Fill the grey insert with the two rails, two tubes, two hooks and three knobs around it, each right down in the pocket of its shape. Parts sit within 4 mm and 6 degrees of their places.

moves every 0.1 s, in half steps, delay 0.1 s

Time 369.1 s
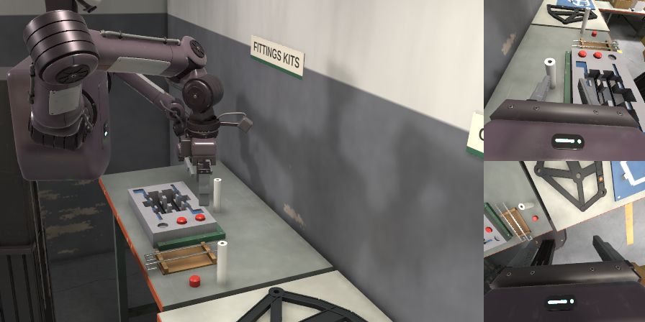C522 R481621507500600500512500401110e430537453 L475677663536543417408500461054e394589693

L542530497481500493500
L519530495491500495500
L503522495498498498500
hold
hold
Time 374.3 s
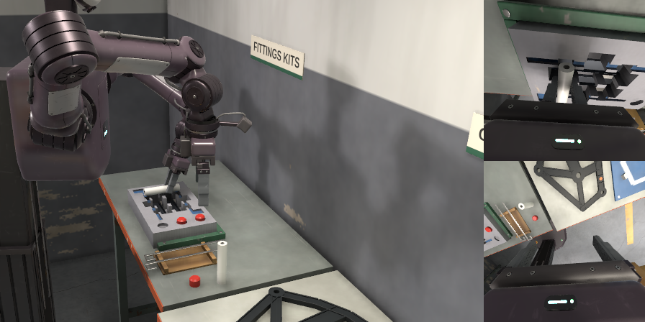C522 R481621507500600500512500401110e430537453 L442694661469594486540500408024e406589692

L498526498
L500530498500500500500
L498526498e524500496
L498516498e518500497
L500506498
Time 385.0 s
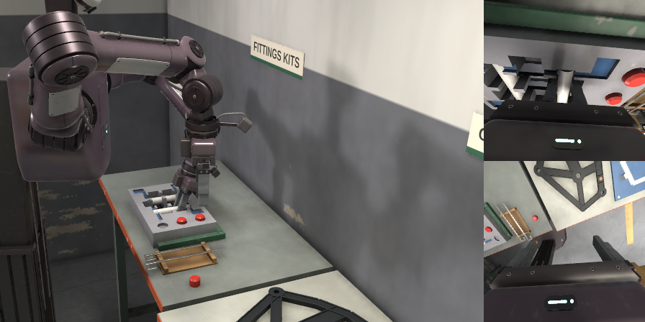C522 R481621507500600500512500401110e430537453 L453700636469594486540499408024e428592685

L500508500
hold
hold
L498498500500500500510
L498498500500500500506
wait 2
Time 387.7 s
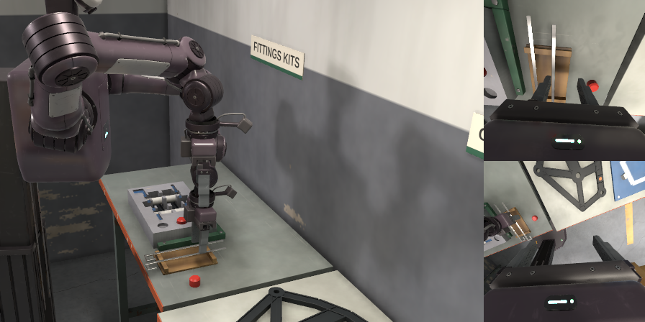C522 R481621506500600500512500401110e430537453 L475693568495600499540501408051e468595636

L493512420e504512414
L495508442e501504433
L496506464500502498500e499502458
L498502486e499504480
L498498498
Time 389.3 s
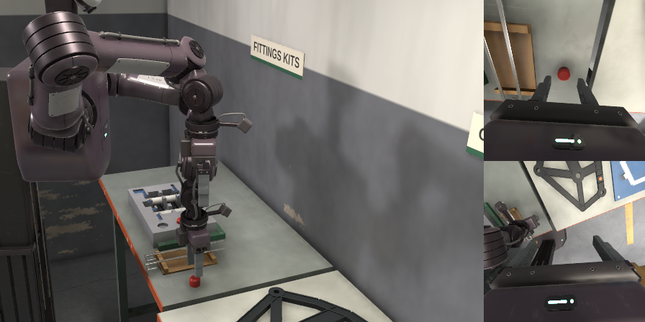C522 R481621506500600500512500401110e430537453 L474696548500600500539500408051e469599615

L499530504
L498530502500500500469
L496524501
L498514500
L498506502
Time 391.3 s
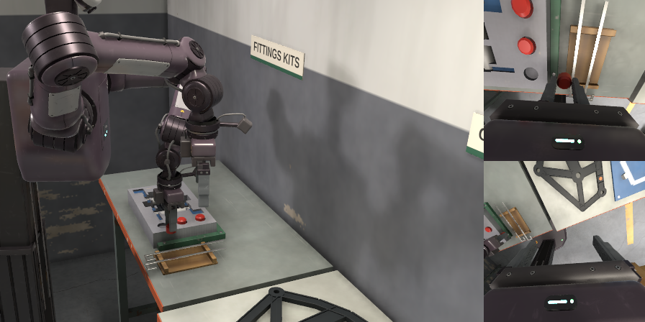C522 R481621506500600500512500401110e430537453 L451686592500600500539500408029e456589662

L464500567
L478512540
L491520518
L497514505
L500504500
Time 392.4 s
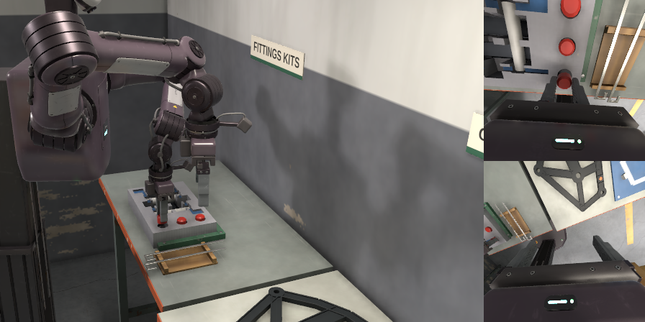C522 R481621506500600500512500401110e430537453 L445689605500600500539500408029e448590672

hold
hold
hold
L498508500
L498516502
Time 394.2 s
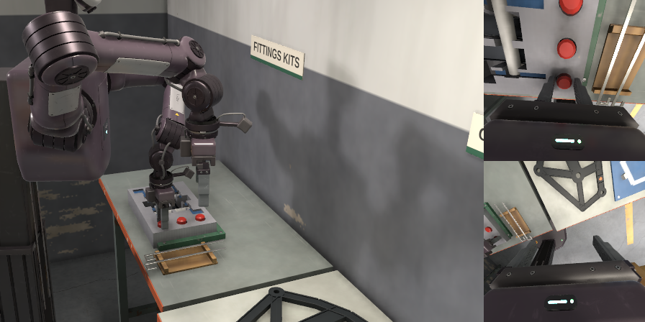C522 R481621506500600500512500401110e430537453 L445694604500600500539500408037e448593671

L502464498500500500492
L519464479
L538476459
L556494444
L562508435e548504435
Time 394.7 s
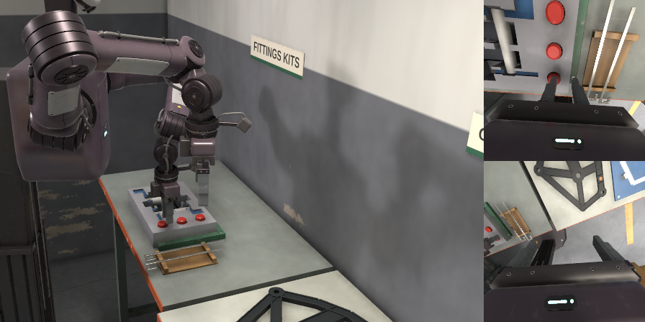C522 R481621506500600500512500401110e430537453 L453688597500600501539501408029e455590664

L564516433e545506430
L562518435
L553518441498498498500
L545514452
L533508466
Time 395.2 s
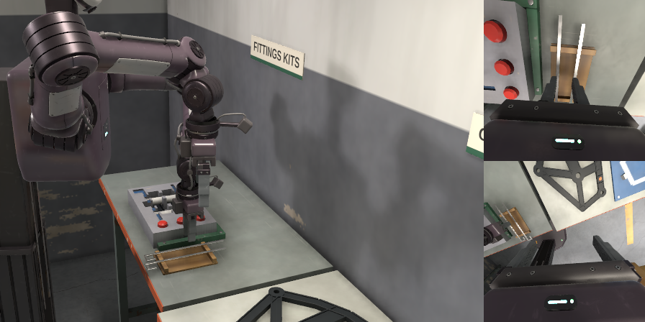C522 R481621506500600500512500401110e430537453 L469692581500600500540500408029e463593649

L519506481
L509502492
hold
hold
hold
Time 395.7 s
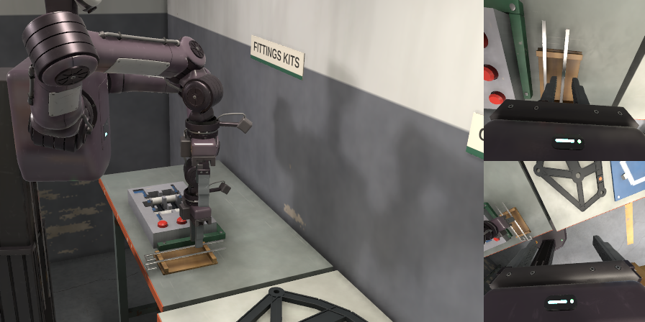C522 R481621506500600500512500401110e430537453 L473693577500600500540500408029e465594644

hold
hold
hold
L499500504
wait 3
L483500495
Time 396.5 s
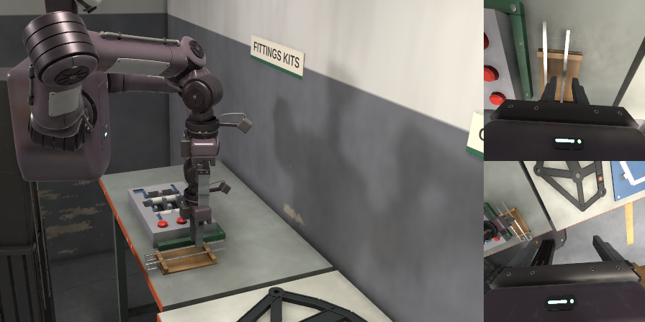C522 R481621506500600500512500401110e430537453 L473693577500600500540500408029e465594644

L468506489
L464518488
L466530489
L479536495
L492534499500500500471
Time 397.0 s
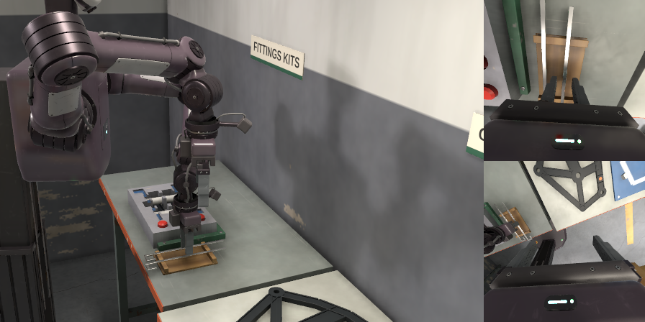C522 R481621506500600500512500401110e430537453 L466700574500600500540500408029e465599641

L496526501
L496518501
hold
L498500502
hold
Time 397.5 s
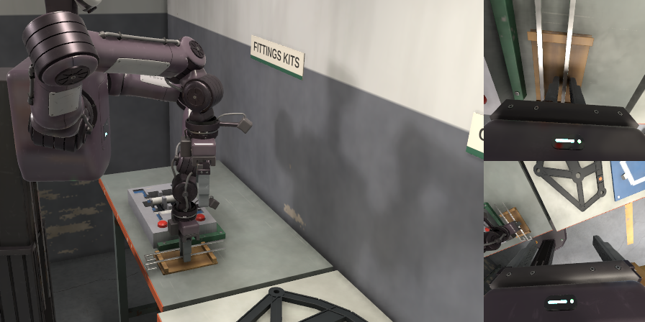C522 R481621506500600500512500401110e430537453 L465704574500600500540500408008e465601640

hold
hold
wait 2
L498476502
L495454505500502500500e505468505
L477444522500512500500
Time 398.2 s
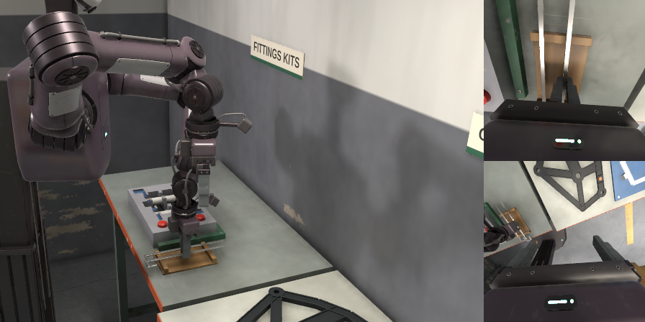C522 R481621506500600500512500401110e430537453 L465699574500600500540500408007e466598641

L458446541500524500500
L453462546500532500500
L454480544500536500500
L458490541500536502500
L462494539500536500500
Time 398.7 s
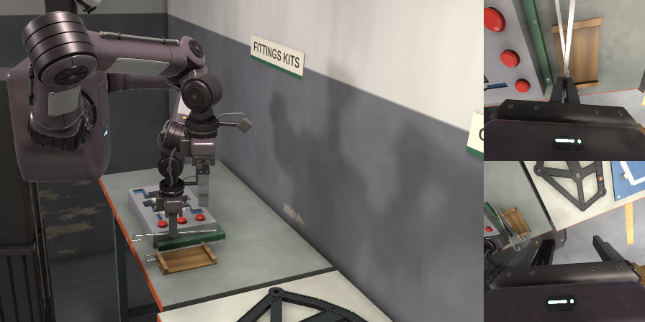C522 R481621506500600500512500401110e430537453 L455690585500600500514500401007e463592650

L462496539500536500500
L460496541500536500500
L463496545502536500500
L465496544502536500500
L469496546500534500500
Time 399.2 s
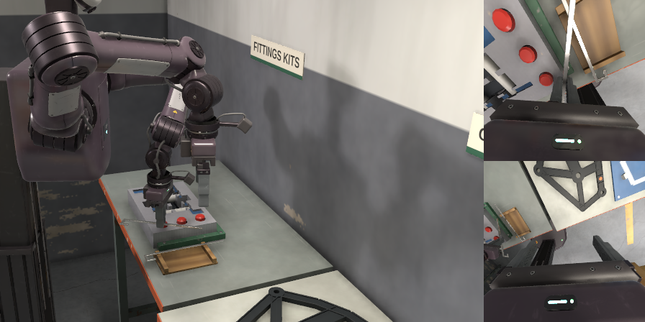C522 R481621506500600500512500401110e430537453 L444689597500600501476501403007e456589662

L469496548500534502500
L471496549500536502500
L476496551500536500500e439508561
L478496550500536500500e428516566
L478498552500536500500e421510561
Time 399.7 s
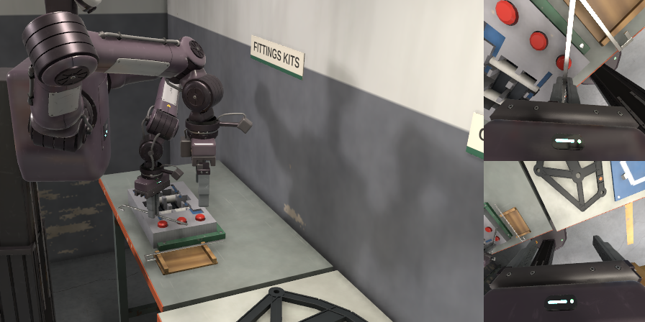C522 R481621506500600500512500401110e430537453 L437688610500600500445500416007e442589677

L482498554500536500500e418500554
L484496553500536500500e411498549
L488496553500538500500e404500546
L489496555502538500500e402502536
L489498558502536500500e395502529
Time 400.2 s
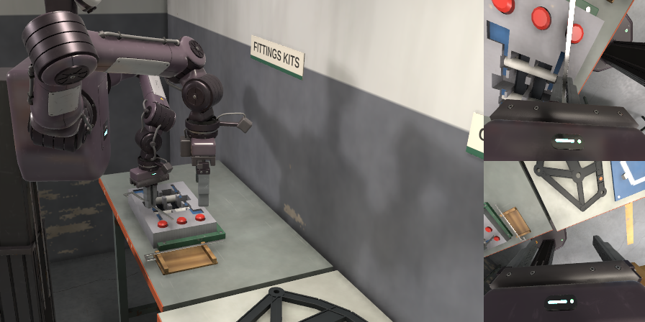C522 R481621507500600500512500401110e430537453 L434688623500600500422500438007e421589689

L488500565500534500500e386496520
L487506571500528500500
L489514569500520500500
L491520546
L497524519502504500500
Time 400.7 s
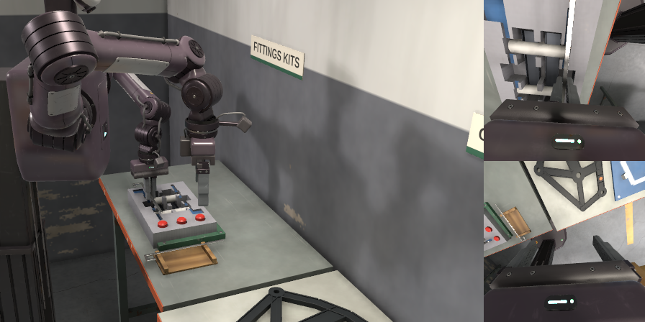C522 R481621507500600500512500401110e430537453 L431690641500600500409500459007e391588693

L498516502
L500504498
hold
hold
hold
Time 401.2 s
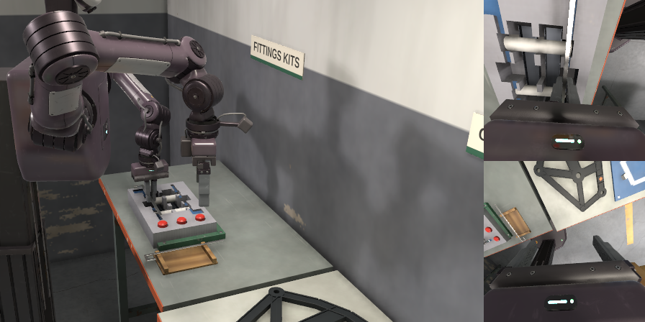C522 R481621507500600500512500401110e430537453 L431693642500600501408500460007e390588693

L498498500
L498504500498500500500
L498516498498500498500
L497522496
L498518498
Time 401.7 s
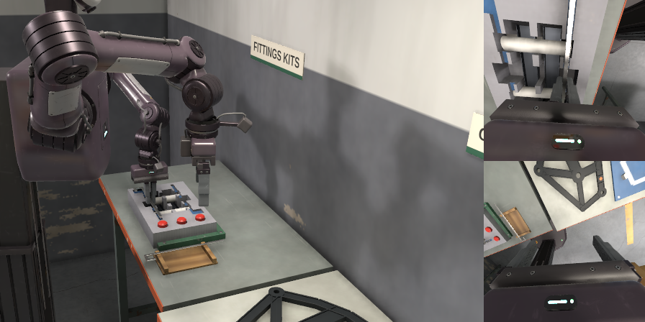C522 R481621507500600500512500401110e430537453 L430696642500600500408500460007e390588693

L498512498500500500510
L498504498500500500507
hold
hold
L498500500
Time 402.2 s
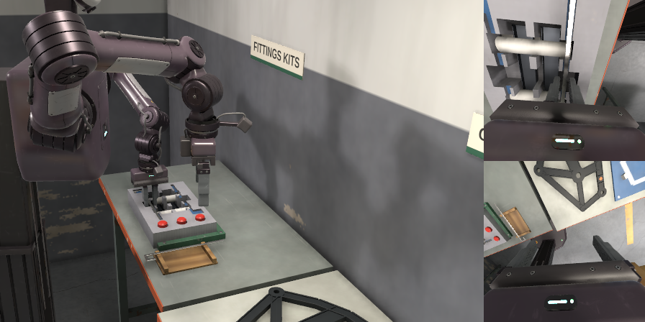C522 R481621507500600500512500401110e430537453 L430698642500600500408500460017e391589693

hold
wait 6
L499498496
hold
hold
hold
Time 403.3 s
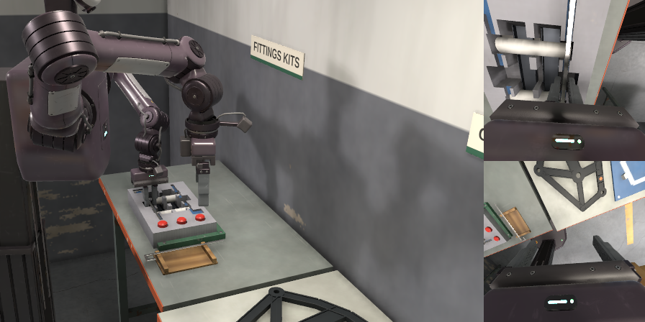C522 R481621507500600500512500401110e430537453 L430698642500600500408500460014e392589693

L498478498
L499458494500498500515
L506454473500492500500
L512462449500484500500
L515478441500474500500
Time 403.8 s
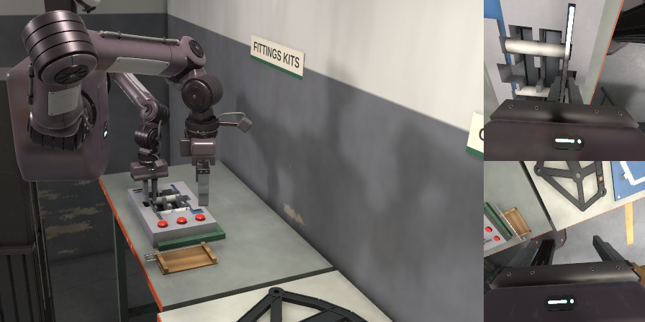C522 R481621507500600500512500401110e430537453 L431691639500600500410500457018e391588693

L515492443500466500500
L512498449500464500500
L511500454500464500500
L511500456500462500500
L513500455500462500500
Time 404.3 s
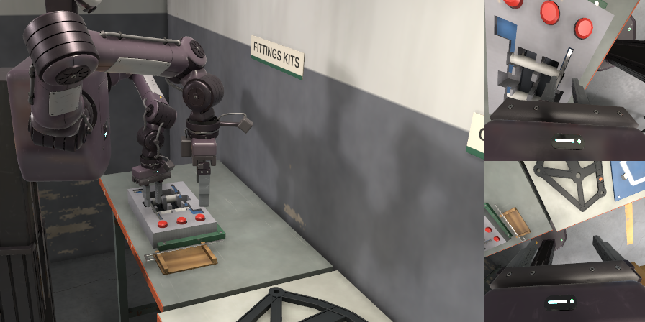C522 R481621507500600500512500401110e430537453 L435688625500600500426500433029e415591690

L515500455500464500500
L517500455498464500500
L520500458498462500500
L522500460500462500500
L524500462500464500500
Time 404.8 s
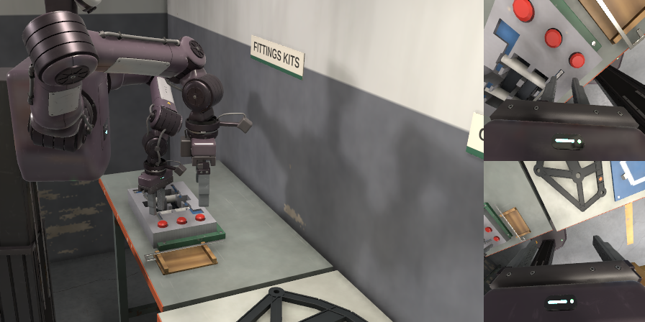C522 R481621506500600500512500401110e430537453 L441688613500600500454500411029e433595682

L526500463500464500500e552494461
L529500465500464500500e552484459
L531500467500464500500e542492461
L531500469500464500500e539486465
L534500470500464500500e537484464
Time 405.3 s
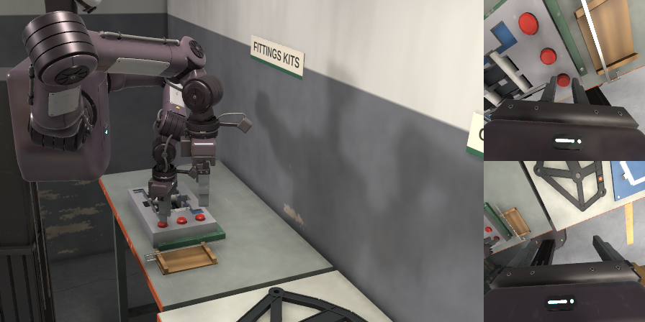C522 R481621506500600500512500401110e430537453 L449689603500600500487500401029e447594671

L536500472500462500500e529492469
L536500474500462498500e520506474
L539502476500464498500e518506475
L540504473500466500500e520508472
L548506468500470500500e523508466
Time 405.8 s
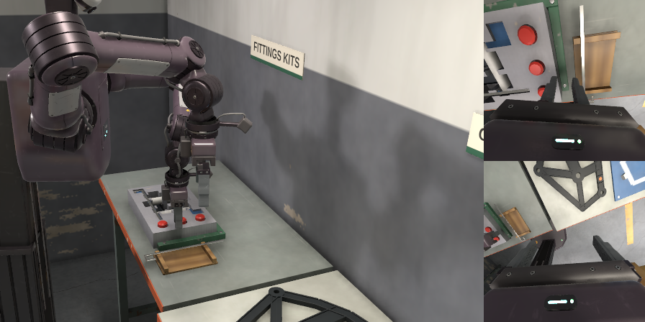C522 R481621506500600500512500401110e430537453 L459689595500600500523500403029e455593663

L549512468500476500500
L537516476500486500500
L520518487
L507510495
hold
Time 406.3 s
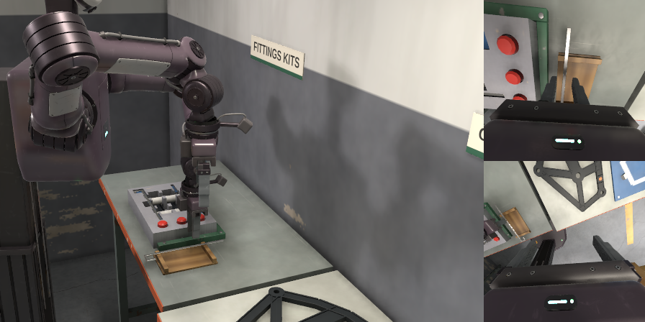C522 R481621506500600500512500401110e430537453 L470693588499600501540501408029e460596655

hold
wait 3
L498500502
hold
hold
L496498503
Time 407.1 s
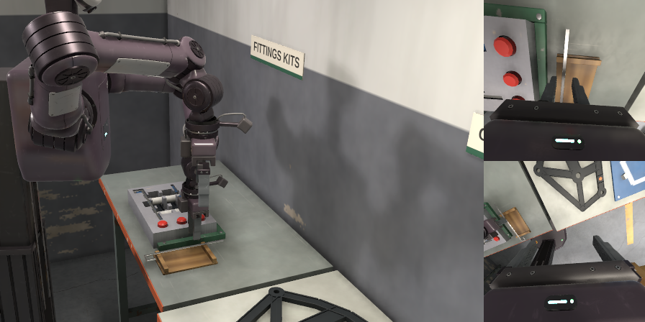C522 R481621506500600500512500401110e430537453 L471693588500600500540501408029e460596654

hold
hold
L485502496500498498500
L470506491
L464518488
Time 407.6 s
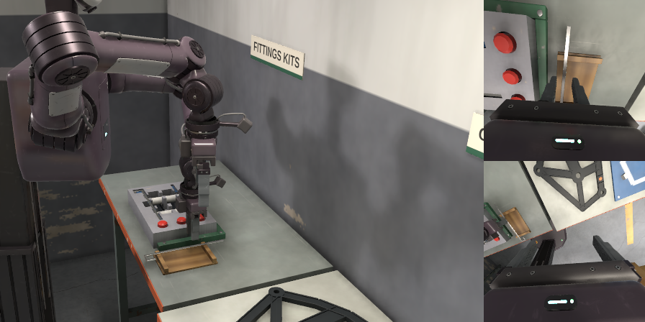C522 R481621506500600500512500401110e430537453 L467694587500600500541500409029e460597654

L466530489
L479536493
L491536497500500500471
L496526501
L498516502
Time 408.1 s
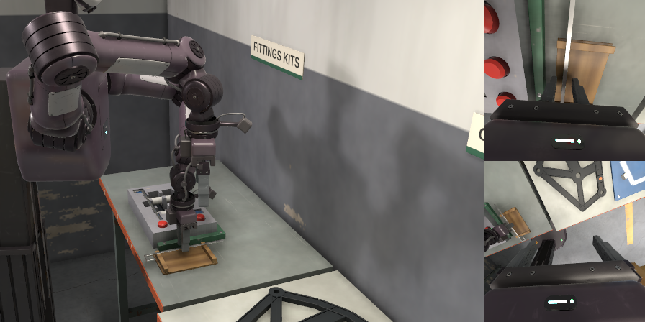C522 R481621506500600500512500401110e430537453 L463703585500600501541500409029e460603652

L498508502
hold
hold
L498498500
hold
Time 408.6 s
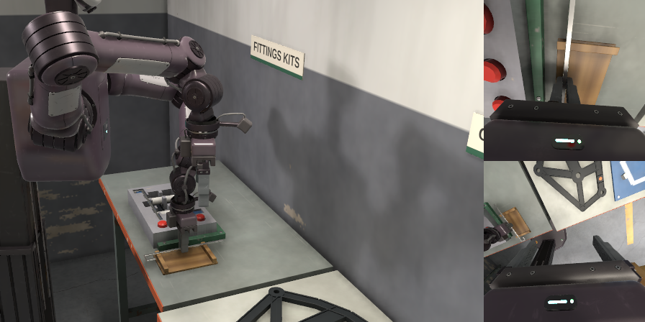C522 R481621506500600500512500401110e430537453 L463704585500600500541500409007e460604652

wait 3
L498478502
L499454508498496500500
L505442532498482500500
L514444559500468500500
L516460572500454500500
